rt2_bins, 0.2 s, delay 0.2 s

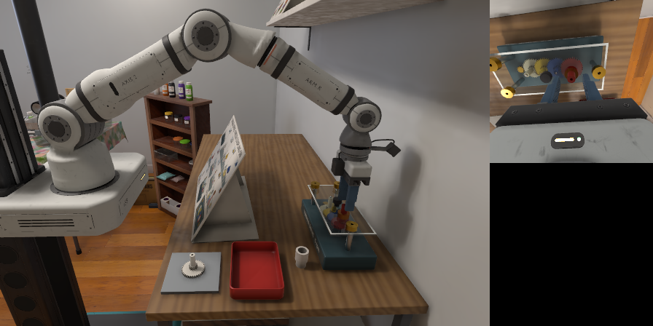R 742 -79 951, 0 1 -100, -2 -100 -1, 42. Base. Camera 459 -706 1324, 4 92 -39, 100 -4 1

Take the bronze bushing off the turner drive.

0 128 128 119 128 128 128 158 128 128 128
